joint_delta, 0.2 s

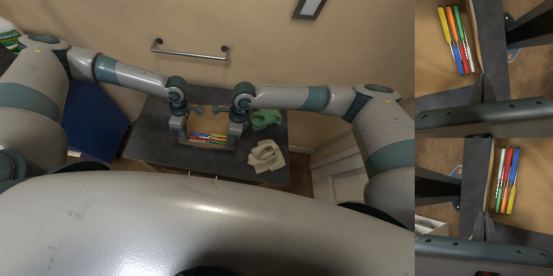R joints 66 25 -95 117 79 -83 4, 382 -44 834, -27 4 -96, 96 -4 -27, 2. L joints 75 39 -108 122 80 -74 -8, 382 159 827, -26 -3 -97, -97 4 26, 2. Torso joints 769. Base. Camera 115 10 1471, 41 6 -91, 15 -99 0

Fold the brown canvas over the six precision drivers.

R505498516440560496436501 L505487510441569488440501 B500500500
